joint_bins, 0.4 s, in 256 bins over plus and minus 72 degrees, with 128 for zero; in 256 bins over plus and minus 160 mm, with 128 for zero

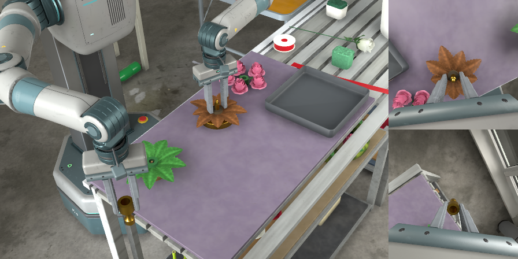R joints 101 36 -97 51 -83 96 -131, 765 -415 205, -1 0 -100, -56 -83 1, 35. L joints 88 29 -94 112 86 -86 66, 540 93 61, 0 0 -100, -28 -96 0, 39. Torso joints 541. Base. Camera 1451 -761 1086, -58 47 -67, 68 73 -7

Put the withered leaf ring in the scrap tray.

128 128 128 128 128 128 128 0 128 128 128 128 128 128 128 76 128 128 128 128
